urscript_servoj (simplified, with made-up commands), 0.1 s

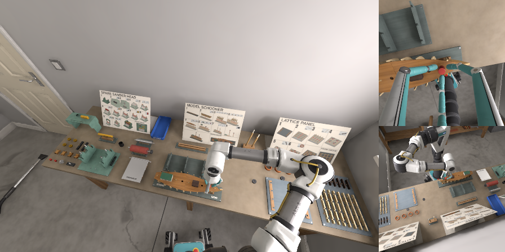R joints 114 49 -111 122 -81 79 38, 386 -139 118, -3 -1 -100, -85 -53 2, 28, tips 0 -20 200, 18 10 200, -18 11 200. Torso joints 310. Camera 112 -12 1029, 62 -3 -78, -6 -100 0
servoj([1.9814, 0.8549, -1.9448, 2.1331, -1.4205, 1.3765, 0.6586])
rq_move(214)
set_thumb([0.000, -0.020, 0.200])
set_index([0.018, 0.010, 0.200])
set_middle([-0.018, 0.011, 0.200])
set_torso([0.310])

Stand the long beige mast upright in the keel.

servoj([2.0721, 0.8849, -1.9005, 2.0977, -1.3132, 1.4656, 0.5909])
rq_move(213)
set_thumb([0.000, -0.021, 0.200])
set_middle([-0.018, 0.011, 0.199])
set_torso([0.311])
